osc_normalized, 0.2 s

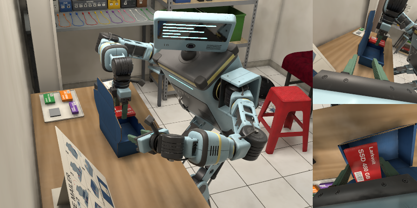R 501 -12 114, 4 -1 -100, 22 98 0, 79. L 589 241 172, -1 -94 -35, -100 1 0, 44. Base. Camera 1182 1097 917, -53 -68 -51, -80 60 3

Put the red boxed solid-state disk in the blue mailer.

[0.101, 0.326, -0.086, 0.008, -0.001, 0.035, -0.30, 0.000, 0.000, 0.000, 0.000, 0.000, 0.000, 0.20, 0.000, 0.000, 0.000]
